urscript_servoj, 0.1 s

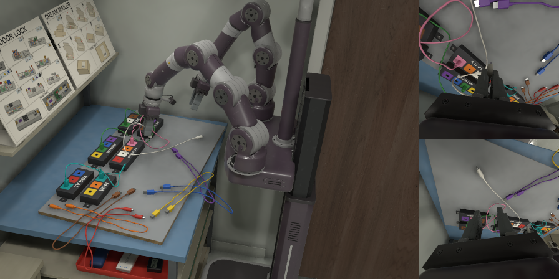R joints 17 -4 14 139 36 19 -71, 339 -229 195, 29 11 -95, -37 93 0, 36. L joints -30 35 9 90 -12 43 68, 480 -16 155, 14 8 -99, -50 86 0, 12. Torso joints 751. Base. Camera -19 1512 1074, 14 -85 -51, -98 -19 6
servoj([0.2961, -0.0646, 0.2528, 2.4190, 0.6276, 0.3381, -1.2473]) # right
rq_move(159) # right
servoj([-0.5208, 0.6083, 0.1510, 1.5641, -0.2052, 0.7466, 1.1948]) # left
rq_move(223) # left
set_torso([0.751])
set_base([0.000, 0.000, 0.0000])

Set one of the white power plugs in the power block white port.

servoj([0.2932, -0.0766, 0.2337, 2.4204, 0.4559, 0.3284, -0.9282]) # right
servoj([-0.5127, 0.6108, 0.1549, 1.5584, -0.2958, 0.6897, 1.1268]) # left
rq_move(233) # left
set_torso([0.750])
